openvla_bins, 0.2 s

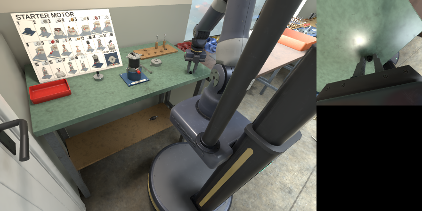R 196 -206 951, -9 72 69, 100 6 7, 25. Base. Camera 1353, 9 -72 -69

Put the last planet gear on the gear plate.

128 129 128 128 128 128 21 128 128 128
